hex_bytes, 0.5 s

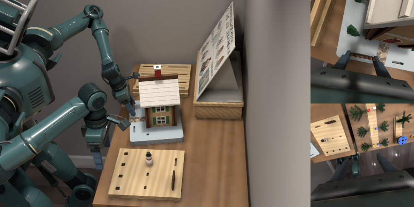R -206 873 928, 0 100 0, -12 0 -99, 84. L -171 1156 1521, 34 94 2, 6 0 -100, 67. Base. Camera 1202, -4 60 80, 100 6 0

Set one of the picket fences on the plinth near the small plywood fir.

8008008008008008003C87FE8008078048088053D1800800800
